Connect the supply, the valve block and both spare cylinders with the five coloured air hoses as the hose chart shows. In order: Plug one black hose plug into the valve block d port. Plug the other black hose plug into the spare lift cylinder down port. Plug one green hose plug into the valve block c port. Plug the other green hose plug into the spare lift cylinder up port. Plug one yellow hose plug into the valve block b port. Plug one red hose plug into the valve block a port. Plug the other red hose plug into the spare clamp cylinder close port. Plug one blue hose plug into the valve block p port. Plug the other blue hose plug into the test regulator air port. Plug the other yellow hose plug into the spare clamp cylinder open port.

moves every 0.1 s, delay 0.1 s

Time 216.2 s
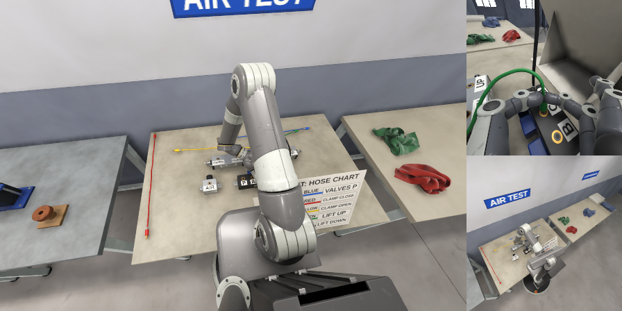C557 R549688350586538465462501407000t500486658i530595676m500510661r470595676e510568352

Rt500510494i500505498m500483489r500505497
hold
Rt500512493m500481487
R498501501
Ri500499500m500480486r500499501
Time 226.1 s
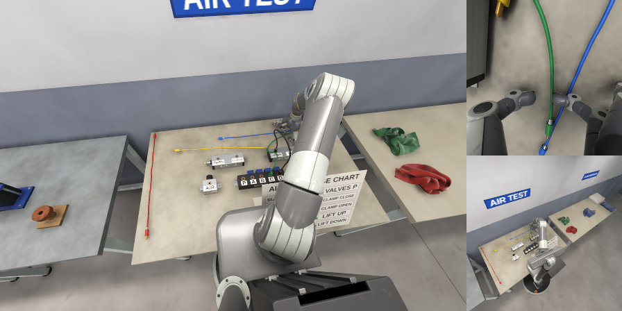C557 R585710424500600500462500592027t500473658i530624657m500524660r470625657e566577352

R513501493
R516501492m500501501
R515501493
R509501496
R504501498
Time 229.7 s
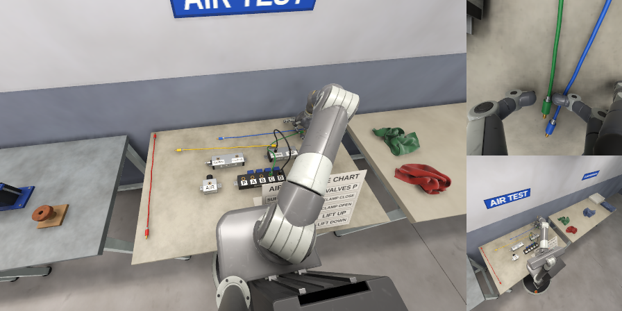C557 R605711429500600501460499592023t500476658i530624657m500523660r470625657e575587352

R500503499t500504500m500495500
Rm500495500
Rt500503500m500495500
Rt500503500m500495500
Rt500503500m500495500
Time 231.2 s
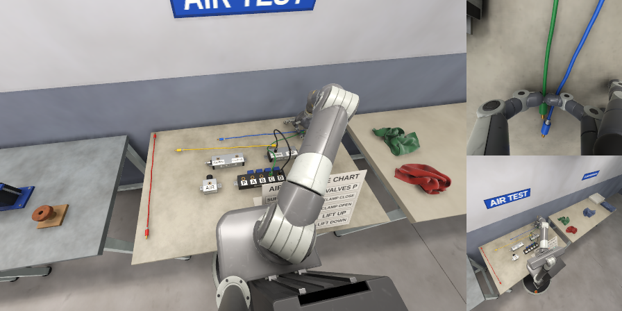C557 R605711430500600501460499592001t500486657i530618663m500511658r470617663e575587352

Rt500504498i500492506m500493497r500492506
Rt500502499i500492505m500497499r500492505
R501502498i500495504m500497499r500496503
R501500498i500498502r500498501
R500497498i500500501r500501500
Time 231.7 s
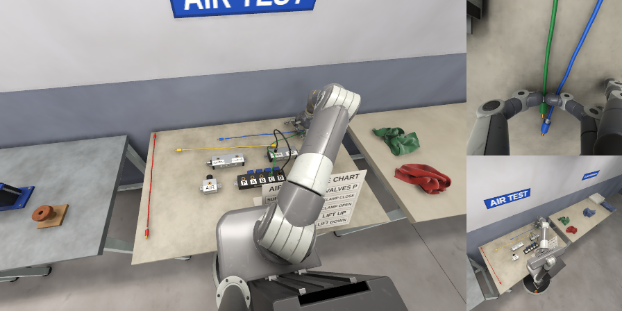C557 R605710429500600502460498592002t500486657i530615665m500511659r470614665e575587351

R500494499i500500499
R500488499i500503497r500501499
R500483500i500505496r500504497
R500480500
R500481500
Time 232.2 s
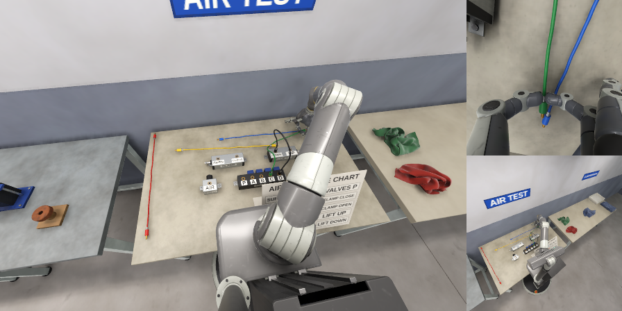C557 R605703429500600501460500592002t500486657i530616664m500511659r470616664e574582350

R500486500
R500492500i500501499
R500497500i500499501r500499501
R500499500
Ri500499500r500498501
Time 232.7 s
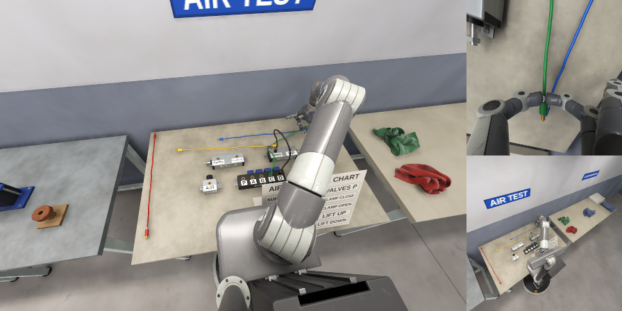C557 R605699429500600500460500592001t500486657i530617663m500511659r470618663e574580349

Ri500499500r500498501
hold
R501499498500501500500i500495503r500496503
R504496496500502500500i500494504r500494504
R510492493500504500500
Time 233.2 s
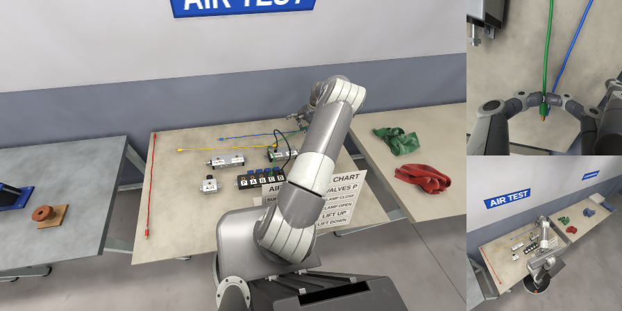C557 R606698428500600500461500592001t500486657i530613666m500511659r470613666e574579349

R515489489500506500500
R517485483500508500500
R517481476500511501500
R510478468500513501500e505469478
R501478460500513500500
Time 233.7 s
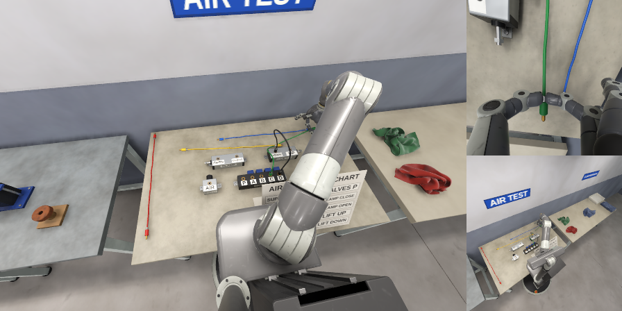C557 R614690417500600501478499598001t500486657i530610668m500511659r470610668e576568341

R493476458499512500500i500501500r500501500
R490474460499510501500t500502499m500496498
R487474468499506505500t500503499m500495498
R485476478498502512500i500499500m500494498
R483480487497500517500t500504499m500493497r500501499
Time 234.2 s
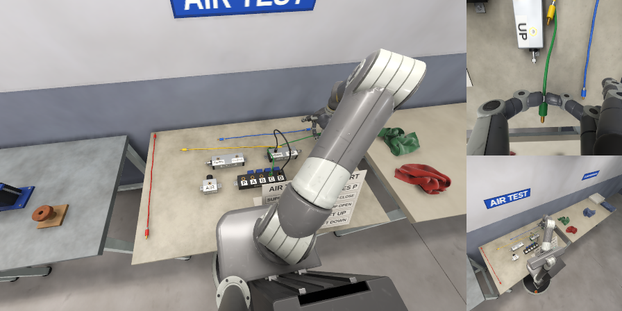C557 R608676398492600501493499600001t500486657i530611668m500511659r470611668e574550327

R482486493497499518500t500505498i500499500m500492496
R480490495498498519500t500506497m500491495r500500499
R479492494498498519500i500499501m500490495r500498501
R479494495498498519500t500507497i500498502m500489494r500496502
R478496495498498520500t500507496i500497502r500496502
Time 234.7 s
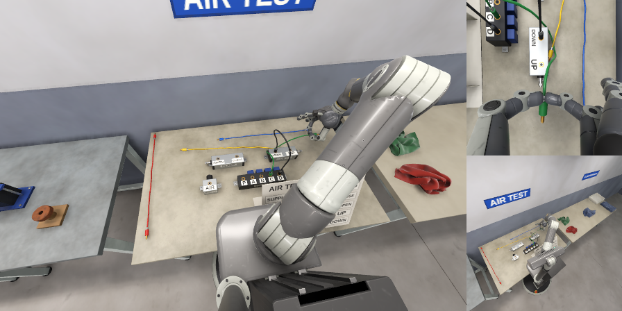C557 R596670394460592496491500600001t500487658i530610668m500511660r470610668e583554324

R478498496498499520500t500508496i500497502m500488493r500496502
R478501495498499519500i500497502m500486492r500497502
R477503495498499519500t500509495i500497501m500486491r500498502
R477505495498499519500
R478508496498498518500t500510494i500497502m500484490r500497502
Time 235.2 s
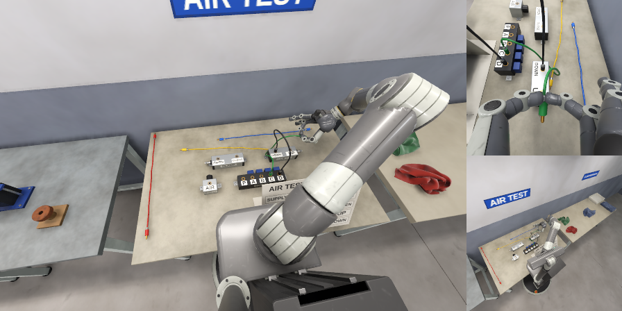C557 R583670391431572492488500599000t500487658i530604671m500511660r470606671e592564325

R480512496498498518500
R482515496497499519500i500497502m500483489r500496502
R485519496497499519500
R489522498498499516500t500511493i500497502m500482488r500496502
R492523499498500513500t500512493i500497502m500481488r500496502
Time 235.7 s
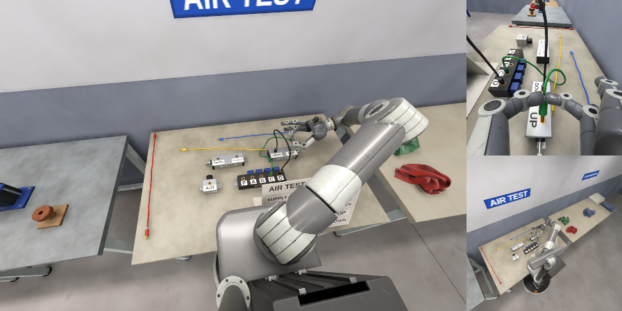C557 R574679389412546487485500599000t500487658i530601673m500511660r470601673e602585329

R495520499498500509500t500512492i500496502m500480487r500496502
R498516499499500505500
R499511500t500513492r500497501
R500506500i500498501r500497501
R500502500
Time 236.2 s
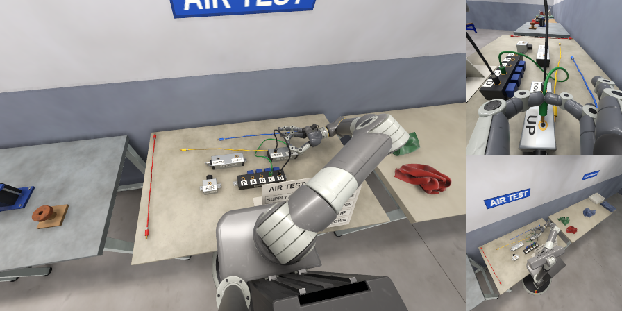C557 R572686389408537486485500599000t500488658i530597675m500511660r470596675e605596331

hold
hold
hold
R501502500501500500500
R502504501
R502505501
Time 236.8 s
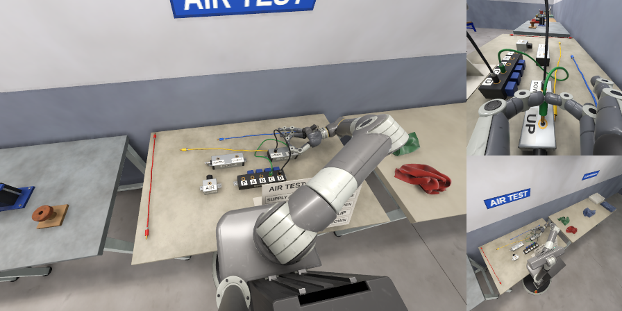C557 R573687389408538487486500599000t500488658i530596676m500511660r470595676e605596331

R501505500
R501504500
R502503500
R502503500
R502502500
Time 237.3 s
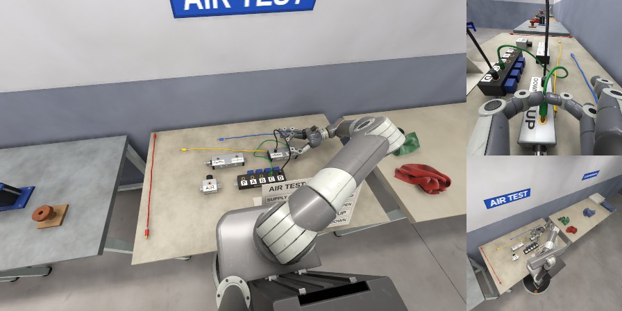C557 R574689389408537487486500599000t500488658i530596676m500511660r470595676e605599331

R503502500
R505501501
R508501501
R510501501
R512502501t500513491i500499500m500479486
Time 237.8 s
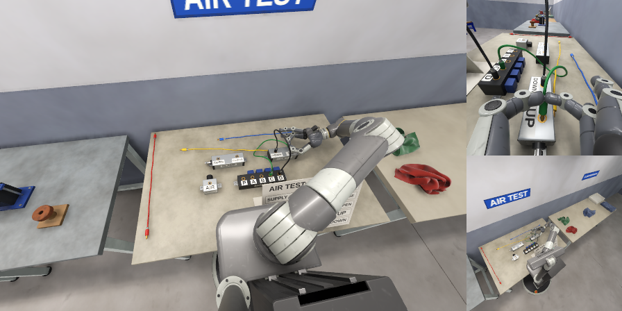C557 R576688390408537487486500599000t500488658i530596676m500511661r470595676e606600332

R513503501
R514504500
R514505500
R511506500
hold
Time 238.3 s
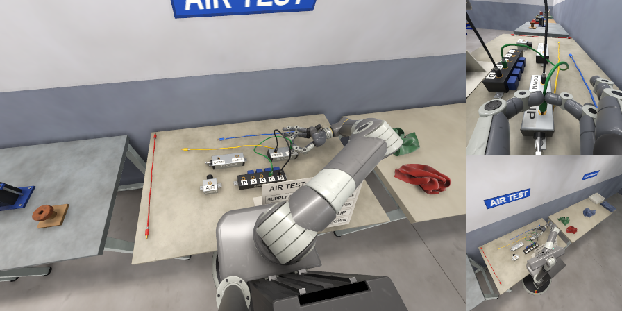C557 R580687391408536487486499599000t500487659i530595676m500511661r470595676e606602332

hold
hold
hold
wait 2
R505506499
R505503499
